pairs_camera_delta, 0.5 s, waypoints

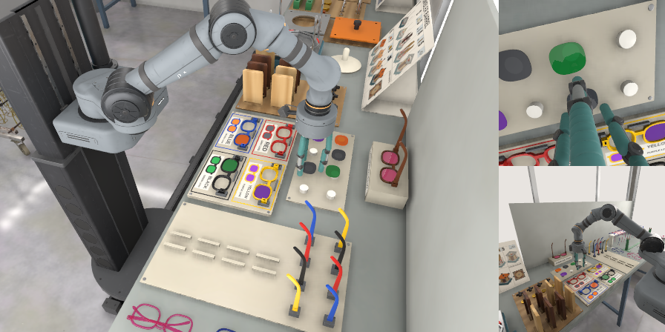R 169 -3 1043, 1 71 71, 24 69 -69, 57. Camera 768, 0 -70 -72

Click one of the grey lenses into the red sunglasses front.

position x=+0 y=+0 z=+0 rotation rx=+0.0 ry=+0.3 rz=+0.4 grip=-14
